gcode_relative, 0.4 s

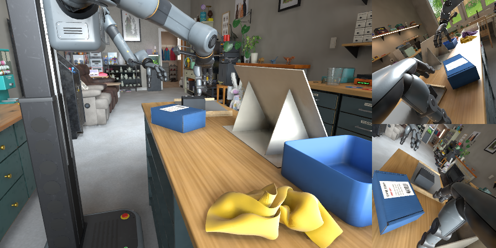R 482 -172 986, 6 17 -98, 38 91 18, 96, tips 17 -13 122, 29 104 124, 6 107 124, -18 107 122. L 365 237 968, 6 -41 -91, -57 73 -37, 96, tips 17 13 122, 29 -106 123, 6 -107 125, -13 -40 66. Base. Camera 194 -1040 1096, 25 93 -27, 97 -26 -1

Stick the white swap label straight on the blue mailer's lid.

M2
